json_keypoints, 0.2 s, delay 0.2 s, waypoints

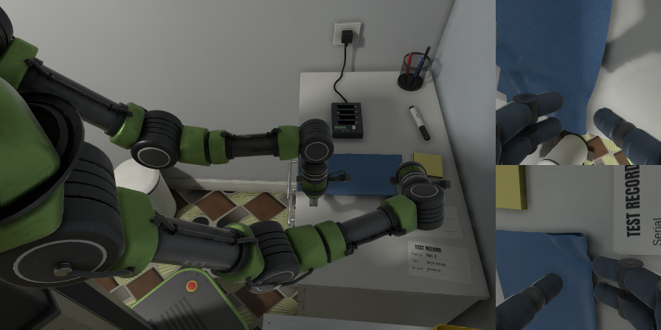R 716 -302 613, 31 25 -92, -64 -66 -39, 23, tips 0 -21 145, 12 19 146, -12 19 147. L 558 -144 615, 32 30 -90, -63 -64 -44, 24, tips 0 21 145, 12 -20 146, -12 -20 146. Camera 147 -516 1480, 30 51 -81, 77 -62 -11
{"right": {"points": [678.7, -331.7, 722.9, 729.4, -288.1, 621.0, 701.9, -316.3, 604.3], "thumb": [0.0, -20.8, 145.4], "index": [11.5, 19.1, 146.2], "middle": [-11.5, 19.1, 146.7]}, "left": {"points": [519.4, -180.0, 722.8, 543.9, -158.3, 605.3, 571.4, -130.4, 624.3], "thumb": [0.0, 20.7, 145.3], "index": [11.5, -19.9, 146.4], "middle": [-11.5, -20.0, 146.5]}}

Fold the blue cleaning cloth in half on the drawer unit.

{"right": {"points": [651.2, -315.1, 776.4, 703.1, -300.9, 666.6, 675.1, -337.6, 658.6], "thumb": [0.0, -22.9, 145.4], "index": [11.5, 21.3, 146.2], "middle": [-11.5, 21.2, 146.7]}, "left": {"points": [557.3, -139.5, 766.0, 571.8, -146.6, 644.8, 596.8, -107.8, 654.8], "thumb": [0.0, 22.8, 145.2], "index": [11.5, -20.9, 146.4], "middle": [-11.5, -20.9, 146.5]}}
